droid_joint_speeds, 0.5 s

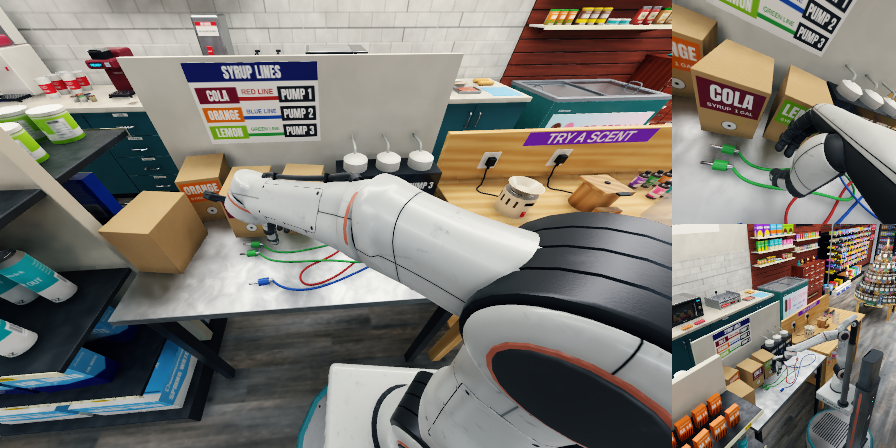R joints -50 -1 114 -54 56 73, 479 359 121, 3 16 -99, 98 -22 0, 32, tips 22 40 177, 33 93 178, 9 93 178, -14 57 93, -30 55 85. Torso joints 403. Base. Camera 22 162 622, 71 4 -70, 6 -100 0

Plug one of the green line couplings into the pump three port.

[-0.08, 0.25, -0.11, 0.20, -0.40, -0.38, 0.77, 0.000, 0.000, 0.000, 0.000, 0.000, 0.000, 0.000, 0.000, 0.000, 0.000, 0.000, 0.000, 0.000, 0.000, 0.000, 0.000, 0.000, 0.000, 0.000]
